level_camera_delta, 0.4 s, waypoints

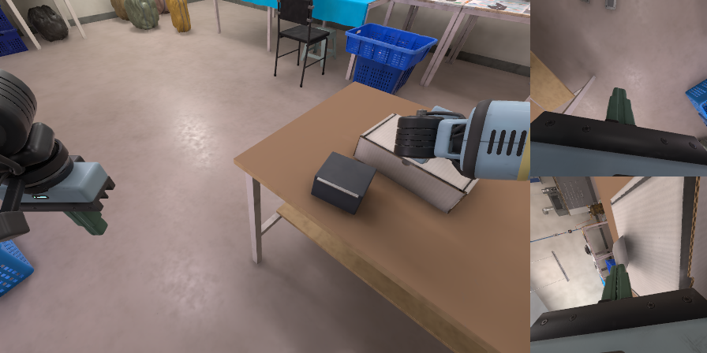R 416 349 461, 70 42 58, -33 91 -26, 0. L -269 333 202, 0 100 0, -100 0 0, 0. Base. Head 0 47. Camera 495, 0 73 68, 100 0 0

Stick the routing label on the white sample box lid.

R490532492 L500500500 B500500500 E500500
